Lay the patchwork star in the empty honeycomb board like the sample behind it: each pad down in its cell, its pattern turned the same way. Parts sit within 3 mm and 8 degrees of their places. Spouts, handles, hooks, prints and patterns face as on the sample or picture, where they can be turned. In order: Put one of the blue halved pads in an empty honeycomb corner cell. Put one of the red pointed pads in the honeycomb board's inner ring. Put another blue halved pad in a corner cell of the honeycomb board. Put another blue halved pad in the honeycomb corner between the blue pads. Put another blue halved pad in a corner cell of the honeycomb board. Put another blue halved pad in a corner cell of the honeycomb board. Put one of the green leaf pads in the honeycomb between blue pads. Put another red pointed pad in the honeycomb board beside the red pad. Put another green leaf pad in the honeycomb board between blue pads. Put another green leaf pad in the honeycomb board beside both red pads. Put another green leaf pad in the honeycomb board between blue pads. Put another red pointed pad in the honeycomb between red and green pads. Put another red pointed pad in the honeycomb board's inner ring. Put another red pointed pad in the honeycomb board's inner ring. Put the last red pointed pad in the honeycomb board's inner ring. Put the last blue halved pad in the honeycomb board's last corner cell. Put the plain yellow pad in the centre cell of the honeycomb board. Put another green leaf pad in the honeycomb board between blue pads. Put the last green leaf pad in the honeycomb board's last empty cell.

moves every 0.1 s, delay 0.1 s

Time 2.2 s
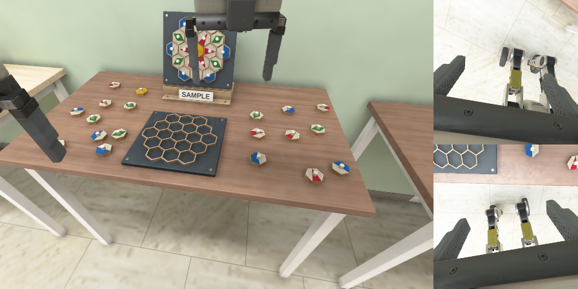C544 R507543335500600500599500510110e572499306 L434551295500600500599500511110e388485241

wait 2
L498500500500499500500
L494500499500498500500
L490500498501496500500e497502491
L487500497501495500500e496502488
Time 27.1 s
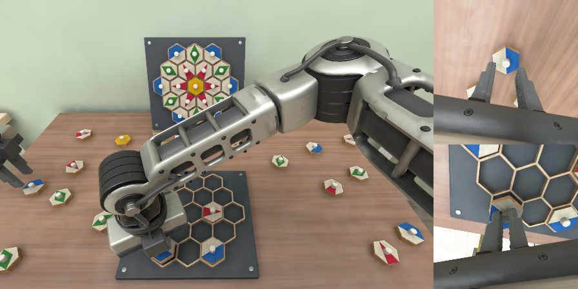C544 R474607288500600500589500546010e539531312 L379607328500600500490500600029e377541256

R500503501500501500500 L500506501
R500506501 L500513501
R500508501 L501515501e502502505
R500508500 L501512501
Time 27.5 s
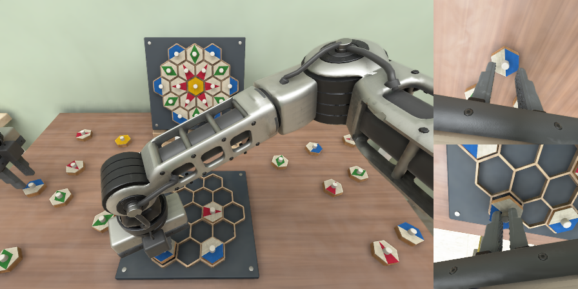C544 R474608288500600500589500545010e538532312 L379610328500600500490500600029e378542257

R500507500 L500510500
R500507500 L500510499
L500506500
hold
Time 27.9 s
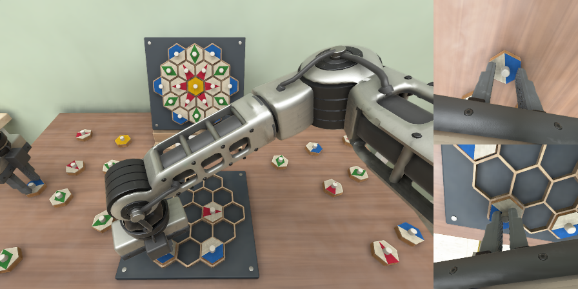C544 R474612288500600500589500545010e538534312 L379615328500600500490500600029e378543257

hold
R500500500500500500519 L500500500500500500471
hold
hold
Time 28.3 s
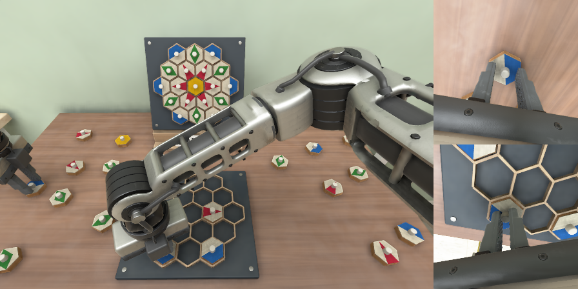C544 R474612288500600500589500545025e538534312 L379615328500600500490500600024e379543258

hold
R500499500 L500497500
R500492500 L500487500
R503484501500501500500 L502475500500499500500
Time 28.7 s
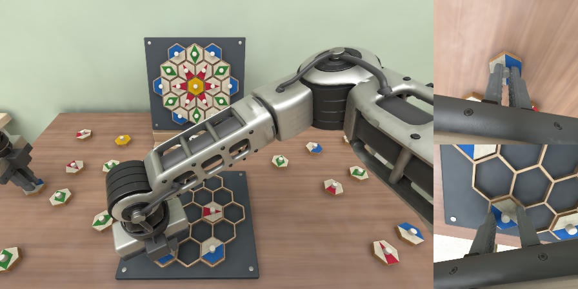C544 R474612288500600500589500545029e538534312 L379615328500600500490500600010e378543258

R519483503500505500500 L514470500
R537487507500509500500 L529471501500499500500
R548493509500512500500 L542481501499498500500
R552498509500514500500 L550492501499497500500
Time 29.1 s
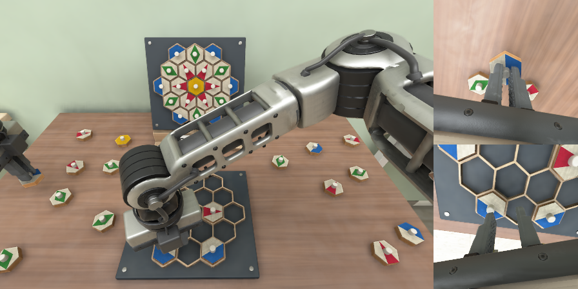C544 R483605290500600500593500538029e547529314 L386603328500600501489499599010e378540257

R554500508500515500500 L554499501500497500500
R554500507500515500500 L555500501
R554500507500515499500e554494486 L555500501500498499500
R554501507500515499500e555493481 L554501501500497499500e514501523
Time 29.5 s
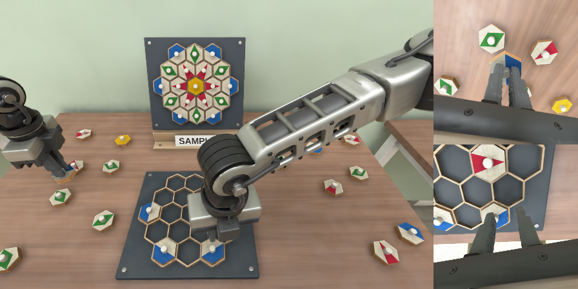C544 R506605294499600500599501516029e572527312 L409601329499600500485500599010e380541263

R554500506500515499500 L554500501500497500500e517499525
R554500505500515500500 L555499501500498500500
R554501505500515500500 L554501500500498499500
R554500505500515499500 L554500501500497499500
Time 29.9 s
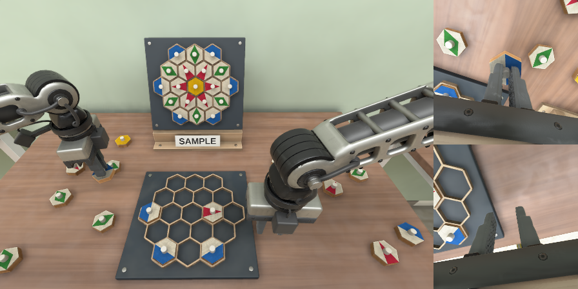C544 R530605297499600500600501493029e598525301 L433601330500600500481500598010e388542274

R554500504500515499500 L554500501500497500500
R555500504500515499500 L554501501500498500500
R555500503500514499500 L551503501500498500500
R554500502500515500500 L546506501500497500500
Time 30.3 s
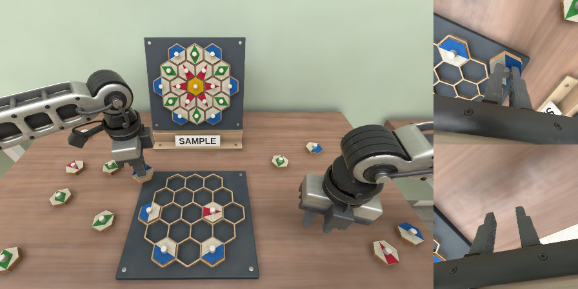C544 R554605299500600500595500470029e620527278 L458601330500600500477500597010e401545286

R554500502499515500500 L534512500
R554500502500515499500 L520515500501499499500
R554500501500515499500 L508510500501499499500
R554500500500515500500 L502503500
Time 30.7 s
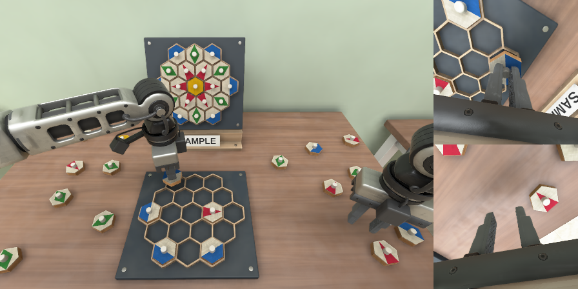C544 R578605300500600500586500449029e629532252 L473606330500600500474500597010e412548292

R552501500500515500500
R548502499500514499500
R537505499500512499500
R525507500500510499500e499504491
